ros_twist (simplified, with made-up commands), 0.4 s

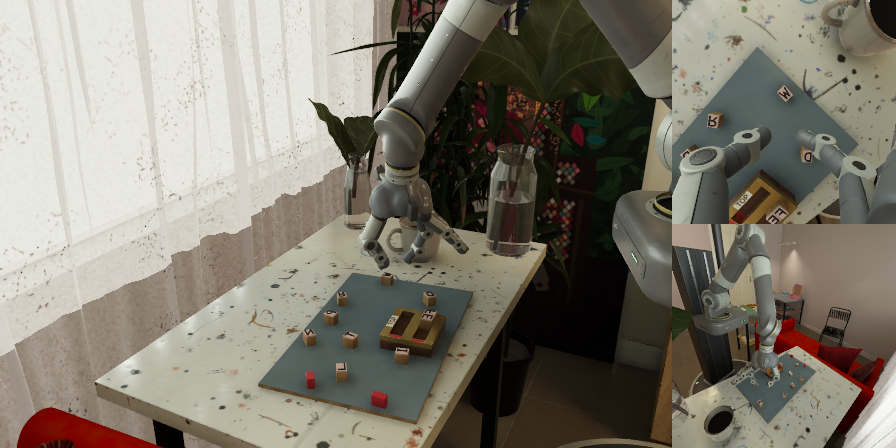R 526 -146 94, 6 -19 -98, -88 -47 4, 30, tips 0 -27 176, 30 125 157, 0 25 178, -30 124 157. Camera 426 984 615, 18 -91 -37, -98 -18 -2

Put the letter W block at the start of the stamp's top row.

twist: {linear: {x: 0.044, y: -0.083, z: -0.024}, angular: {x: -0.07, y: -0.02, z: -1.41}}
gripper: {position: 0.029}
thumb: {thumb_x: 0.000, thumb_y: 0.000, thumb_z: 0.000}
index: {index_x: 0.000, index_y: 0.000, index_z: 0.000}
middle: {middle_x: 0.000, middle_y: 0.000, middle_z: 0.000}
ring: {ring_x: 0.000, ring_y: 0.000, ring_z: 0.000}
